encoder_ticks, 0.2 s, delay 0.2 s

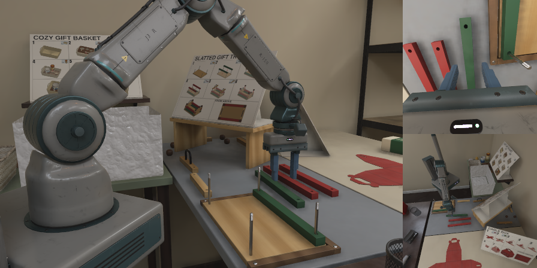R joints 20 43 -14 95 13 44 -83, 532 -279 60, -1 0 -100, -67 74 0, 46. Torso joints 606. Base. Camera -310 -475 350, 86 47 -20, 47 -88 -2
2279,2537,1884,3127,2200,2551,1103,46,606,0,0,2048

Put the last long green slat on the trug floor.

2286,2572,1894,3129,2207,2508,1102,46,606,0,0,2048
